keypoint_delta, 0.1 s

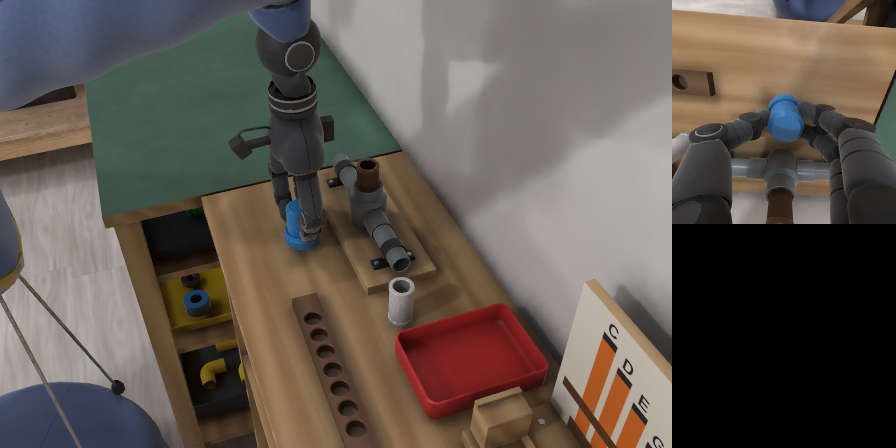R -68 636 746, 0 100 0, -33 0 95, 30, tips 0 -27 176, 15 26 178, -15 25 178. Camera 1466, -2 66 75, 100 3 0

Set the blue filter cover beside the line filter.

R500510500496500513506500486t500522492i500483494m500483494
